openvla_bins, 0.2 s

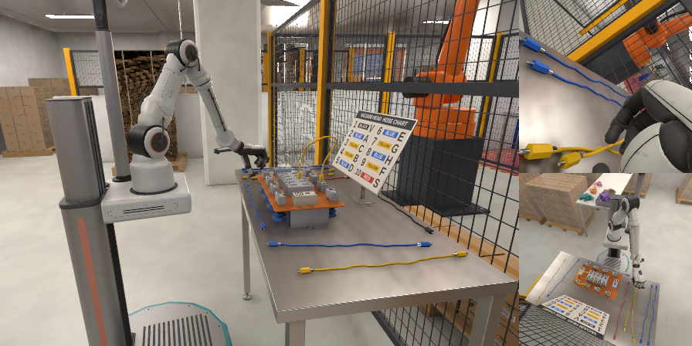R 4 1 1609, 42 87 26, 54 -47 70, 16, tips 25 40 155, 25 93 156, 9 61 105, -14 57 94, -30 56 84. Base. Camera 1368, -1 -96 -28

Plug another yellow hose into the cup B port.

128 128 130 136 110 131 31 128 128 128 128 128 128 128 128 128 128 128 128 128 128 128 128 128 128
